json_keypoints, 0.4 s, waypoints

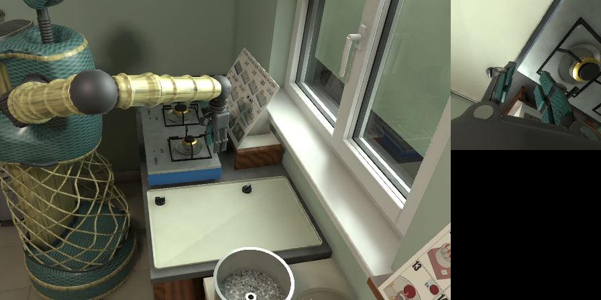R 710 -42 178, -1 1 -100, -69 72 1, 48. Base. Camera 983 -1243 1006, -16 81 -57, 97 23 5
{"arm": {"points": [710.9, -42.9, 298.5, 733.8, -66.7, 178.2, 686.7, -17.7, 178.8]}, "base": [0.0, 0.0, 0.000]}

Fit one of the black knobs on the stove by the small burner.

{"arm": {"points": [815.9, -67.1, 262.0, 843.9, -85.8, 141.9, 788.2, -46.8, 142.1]}}
